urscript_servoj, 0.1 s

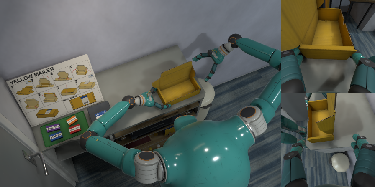R joints 64 85 -64 95 136 -62 13, 455 -272 966, 4 69 -72, 100 -6 -1, 126, tips 0 -72 146, 12 71 147, -12 71 147. L joints 61 50 -71 101 119 -28 29, 420 -31 878, 1 -88 -47, -100 -1 0, 104, tips 0 59 146, 12 -62 147, -12 -62 147. Torso joints 481. Base. Camera -247 338 2332, 45 -16 -88, -39 -92 -4
servoj([1.1187, 1.4771, -1.1122, 1.6507, 2.3789, -1.0809, 0.2228]) # right
rq_move(0) # right
set_thumb([0.000, -0.072, 0.146]) # right
set_index([0.012, 0.071, 0.147]) # right
set_middle([-0.012, 0.071, 0.147]) # right
servoj([1.0654, 0.8712, -1.2393, 1.7623, 2.0742, -0.4906, 0.4981]) # left
rq_move(44) # left
set_thumb([0.000, 0.059, 0.146]) # left
set_index([0.012, -0.062, 0.147]) # left
set_middle([-0.012, -0.062, 0.147]) # left
set_torso([0.481])
set_base([0.000, 0.000, 0.0000])

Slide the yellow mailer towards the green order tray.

servoj([1.0780, 1.4758, -1.0963, 1.6255, 2.4216, -1.0981, 0.1399]) # right
set_index([0.012, 0.071, 0.146]) # right
servoj([1.0644, 0.8711, -1.2385, 1.7625, 2.0746, -0.4904, 0.4969]) # left
rq_move(75) # left
set_thumb([0.000, 0.035, 0.147]) # left
set_index([0.012, -0.044, 0.149]) # left
set_middle([-0.012, -0.044, 0.149]) # left
